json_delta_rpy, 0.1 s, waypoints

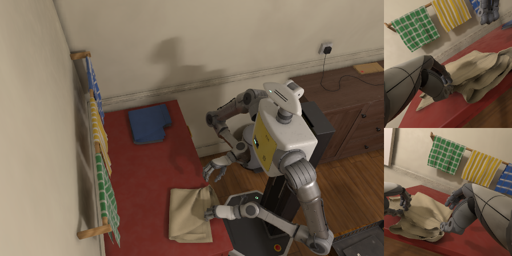R 356 -27 912, 47 33 -82, 87 -3 49, 46, tips 14 20 134, 25 82 135, 6 82 135, -11 82 131. L 402 136 827, 47 -20 -86, -86 14 -50, 7, tips 18 -44 129, 24 -64 133, 7 -71 133, -11 -72 131. Base. Camera 672 841 2328, -15 -66 -74, -97 22 0

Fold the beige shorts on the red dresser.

{"right": {"position": {"x": 0.1, "y": 0.0, "z": -0.9}, "rotation": {"roll": -0.1, "pitch": 0.2, "yaw": -0.6}, "thumb": {"thumb_x": 0.3, "thumb_y": -0.3, "thumb_z": 0.0}, "index": {"index_x": 0.0, "index_y": 0.1, "index_z": 0.0}, "middle": {"middle_x": 0.0, "middle_y": 0.1, "middle_z": 0.0}, "ring": {"ring_x": 0.0, "ring_y": 0.1, "ring_z": 0.0}}, "left": {"position": {"x": 1.7, "y": 1.1, "z": -0.7}, "rotation": {"roll": -0.4, "pitch": 0.1, "yaw": -0.5}, "grip": 0.21, "thumb": {"thumb_x": -2.0, "thumb_y": 12.0, "thumb_z": 5.0}, "index": {"index_x": 1.0, "index_y": -3.0, "index_z": 3.0}, "middle": {"middle_x": 0.0, "middle_y": 1.0, "middle_z": 2.0}, "ring": {"ring_x": 0.0, "ring_y": 4.0, "ring_z": 0.0}}}
